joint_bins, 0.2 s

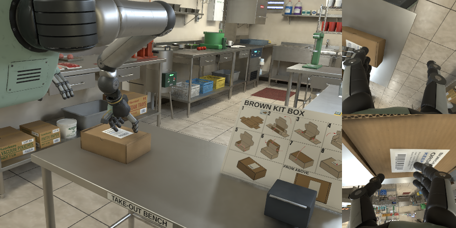R joints 95 3 -124 93 -54 -26 89, 586 15 111, 50 3 -87, -1 100 3, 66, tips 0 -43 145, 23 40 147, 0 41 147, -23 41 146. L joints 97 67 -101 113 -75 8 56, 474 310 217, 4 -21 -98, -17 96 -21, 126, tips 0 76 145, 23 -74 147, 0 -74 147, -23 -74 147. Torso joints 816. Base. Camera -371 -724 546, 83 46 -30, 50 -87 5

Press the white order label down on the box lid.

125 127 127 126 130 127 127 135 128 128 128 128 128 128 128 128 128 128 128 128 128 128 128 128 128 128 128 255 128 128 128 128 128 128 128 128 128 128 128 128 128 128 128 128
